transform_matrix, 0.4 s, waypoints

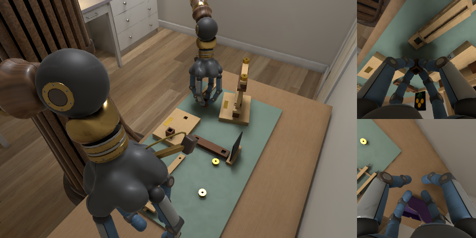R 606 -460 288, 35 -15 -92, -16 -98 10, 42, tips 0 -31 179, 31 0 179, 0 31 179, -31 0 179. L 509 156 60, 14 -28 -95, 13 96 -26, 22, tips 0 20 179, 20 0 178, 0 -22 179, -21 0 179. Base. Camera 714 -577 720, -29 64 -72, 92 40 -2
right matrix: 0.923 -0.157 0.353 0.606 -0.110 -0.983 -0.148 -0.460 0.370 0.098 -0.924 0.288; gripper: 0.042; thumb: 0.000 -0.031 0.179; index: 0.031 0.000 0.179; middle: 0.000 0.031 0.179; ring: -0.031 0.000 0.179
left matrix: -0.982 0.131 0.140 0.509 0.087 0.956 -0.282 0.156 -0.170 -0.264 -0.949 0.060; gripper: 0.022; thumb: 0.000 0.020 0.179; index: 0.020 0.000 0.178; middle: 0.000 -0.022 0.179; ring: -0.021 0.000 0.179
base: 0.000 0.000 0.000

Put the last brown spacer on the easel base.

right matrix: 0.923 -0.157 0.352 0.605 -0.110 -0.983 -0.149 -0.460 0.370 0.098 -0.924 0.288; thumb: 0.000 -0.031 0.180
left matrix: -0.977 0.169 0.128 0.477 0.127 0.950 -0.286 0.088 -0.170 -0.263 -0.950 0.086; gripper: 0.007; thumb: 0.000 0.010 0.174; index: 0.006 0.001 0.171; middle: 0.000 -0.008 0.172; ring: -0.007 -0.001 0.171
